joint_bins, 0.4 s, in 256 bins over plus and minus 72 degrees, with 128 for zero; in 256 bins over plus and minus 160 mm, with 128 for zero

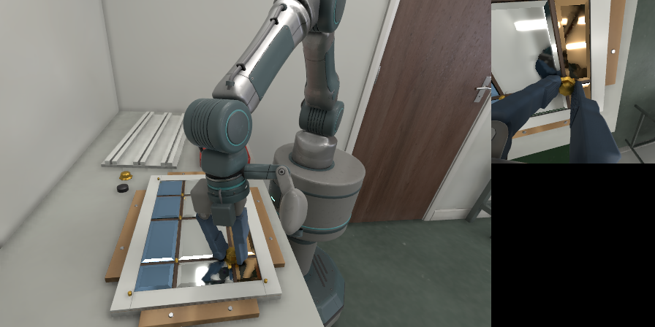R joints -50 35 90 12 59 -25, 374 478 32, -17 8 -98, -91 37 19, 22. Torso joints 44. Base. Camera 440 808 405, -17 -86 -48, -99 15 8

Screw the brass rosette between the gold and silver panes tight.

128 125 133 130 120 155 1 128 128 128 128
